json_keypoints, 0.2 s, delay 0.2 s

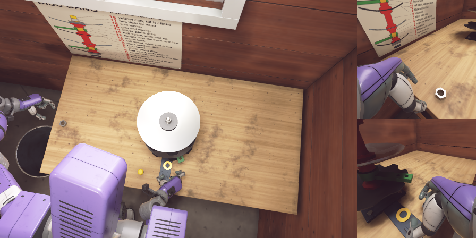R 311 -149 47, 52 25 -82, 43 -90 0, 31, tips 16 15 107, 16 78 108, 6 44 74, -10 40 66. L 491 450 67, -19 -37 -91, -89 47 0, 30, tips 15 -15 125, 15 -78 125, 6 -43 75, -10 -41 66. Base. Camera 219 -202 1349, 25 4 -97, 17 -99 0
{"right": {"points": [249.1, -179.5, 145.3, 300.1, -126.3, 47.2, 322.0, -172.0, 47.0], "thumb": [16.1, 15.3, 107.1], "index": [16.3, 78.4, 107.8], "middle": [6.2, 43.6, 74.0], "ring": [-9.9, 40.2, 66.5]}, "left": {"points": [513.9, 494.6, 175.4, 468.2, 461.5, 66.5, 512.8, 438.1, 66.6], "thumb": [15.3, -15.3, 124.9], "index": [15.1, -77.9, 125.3], "middle": [6.1, -43.4, 74.7], "ring": [-9.8, -40.5, 66.2]}, "base": [0.0, 0.0, 0.000]}

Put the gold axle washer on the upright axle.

{"right": {"points": [285.9, -160.9, 111.5, 337.2, -108.1, 13.4, 358.9, -153.9, 13.2], "thumb": [16.0, 15.0, 107.8], "middle": [6.2, 43.2, 74.5], "ring": [-9.9, 40.1, 66.7]}, "left": {"points": [513.9, 494.7, 175.3, 468.4, 461.5, 66.4, 512.7, 438.3, 66.5], "thumb": [15.3, -15.4, 124.9], "index": [15.1, -78.1, 125.3], "middle": [6.2, -43.5, 75.2], "ring": [-9.8, -40.6, 66.2]}, "base": [-0.1, 0.0, 0.000]}
